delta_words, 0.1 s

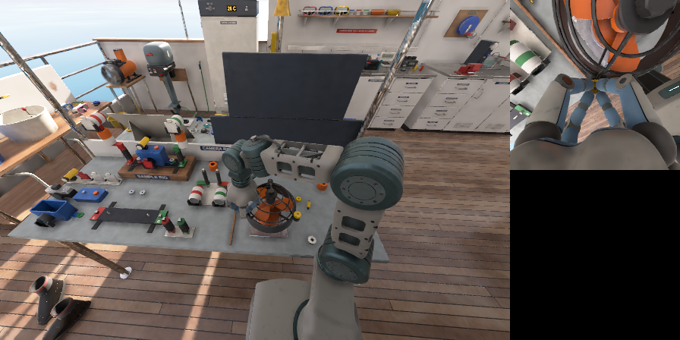R -43 558 350, 0 100 0, 6 0 -100, 13, tips 0 -16 157, 16 0 157, 0 16 157, -15 0 157. Base. Head 9 45. Camera 737, 0 71 71, 100 0 0

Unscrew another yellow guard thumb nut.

R left 1 down 2 ccw 26 open 1t500500500i502500502m500501501r500500500
